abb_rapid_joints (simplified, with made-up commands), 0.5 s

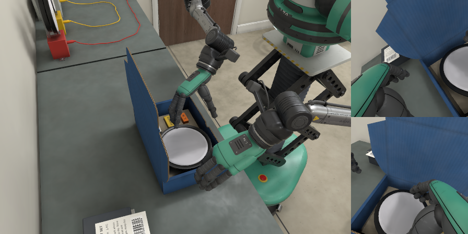R joints 82 9 -85 89 36 -66 100, 529 180 124, 4 47 -88, 100 -6 1, 96, tips 15 -12 123, 21 105 124, 4 100 125, -12 99 123, -29 97 106. L joints 37 68 -24 103 65 -63 21, 547 355 128, 1 -10 -100, -100 6 -1, 96, tips 15 12 123, 21 -104 125, 4 -106 125, -13 -107 122, -27 -101 104. Torso joints 241. Base. Camera 797 648 687, -28 -64 -72, -92 40 1
T_ROB_R: MoveAbsJ [81.6,8.6,-84.8,89.5,36.1,-65.7,100.4], v10, fine, tool0;
T_ROB_R: g_MoveTo 96.0;
T_ROB_R: Set_thumb [15.2,-12.3,122.8];
T_ROB_R: Set_index [20.6,105.4,124.0];
T_ROB_R: Set_middle [4.2,99.6,125.1];
T_ROB_R: Set_ring [-12.3,98.8,122.8];
T_ROB_R: Set_little [-28.7,97.4,105.6];
T_ROB_L: MoveAbsJ [36.7,67.8,-24.1,103.0,65.2,-63.4,20.8], v10, fine, tool0;
T_ROB_L: g_MoveTo 96.0;
T_ROB_L: Set_thumb [15.0,12.3,123.0];
T_ROB_L: Set_index [20.9,-103.9,124.8];
T_ROB_L: Set_middle [4.0,-106.2,125.4];
T_ROB_L: Set_ring [-12.8,-106.6,121.7];
T_ROB_L: Set_little [-27.2,-101.1,104.0];
Set_torso [240.8];
Set_base [0.0,0.0,0.0];

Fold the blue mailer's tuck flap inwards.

T_ROB_R: MoveAbsJ [83.4,10.1,-84.0,91.7,35.1,-67.6,100.1], v50, fine, tool0;
T_ROB_R: g_MoveTo 73.6;
T_ROB_R: Set_thumb [15.2,4.5,124.5];
T_ROB_R: Set_index [20.9,88.3,125.5];
T_ROB_R: Set_middle [4.1,93.6,125.3];
T_ROB_R: Set_ring [-12.2,94.1,121.8];
T_ROB_R: Set_little [-27.9,95.7,106.9];
T_ROB_L: MoveAbsJ [37.3,68.0,-23.0,103.3,65.9,-62.9,20.9], v30, fine, tool0;
T_ROB_L: g_MoveTo 82.6;
T_ROB_L: Set_thumb [15.1,0.9,124.6];
T_ROB_L: Set_index [20.9,-93.1,125.6];
T_ROB_L: Set_middle [4.0,-94.7,125.4];
T_ROB_L: Set_ring [-12.8,-95.6,121.7];
T_ROB_L: Set_little [-27.2,-90.0,109.3];
